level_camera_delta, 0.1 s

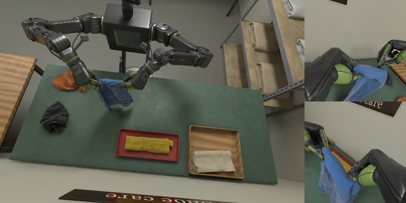R -201 643 308, 44 90 -6, 31 -21 -93, 0, tips 16 42 125, 24 47 125, 6 49 126, -10 43 56, -22 42 51. L -91 642 317, -81 59 2, 11 12 99, 0, tips 15 -40 125, 23 -52 126, 6 -50 126, -10 -43 56, -22 -42 51. Base. Camera 1005, 8 94 33, 100 -8 0

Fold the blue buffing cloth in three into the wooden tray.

R500507505503507498500t505540476i494483491m497480486r500500500l500500500 L510495503498498494500t506456475i495520490m497522486r500500500l501501501 B500500500
